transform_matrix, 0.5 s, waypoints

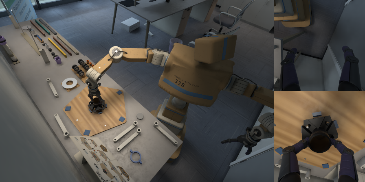R 375 -600 85, 1 0 -100, -8 100 0, 51, tips 0 -33 146, 0 34 146. L 300 402 183, 0 0 -100, 0 100 0, 126, tips 0 75 146, 0 -74 147. Base. Camera 895 -87 1067, -61 -22 -76, -43 90 9
right matrix: -0.997 -0.080 0.005 0.375 -0.080 0.997 0.001 -0.600 -0.005 0.001 -1.000 0.085; gripper: 0.051; thumb: 0.000 -0.033 0.146; index: 0.000 0.034 0.146
left matrix: -1.000 -0.002 -0.002 0.300 -0.002 1.000 -0.003 0.402 0.002 -0.003 -1.000 0.183; gripper: 0.126; thumb: 0.000 0.075 0.146; index: 0.000 -0.074 0.147
base: 0.000 0.000 0.000

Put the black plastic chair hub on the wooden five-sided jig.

right matrix: -0.997 -0.080 0.002 0.372 -0.080 0.997 0.014 -0.599 -0.003 0.014 -1.000 0.077; gripper: 0.035; thumb: 0.000 -0.007 0.138; index: 0.000 -0.004 0.132
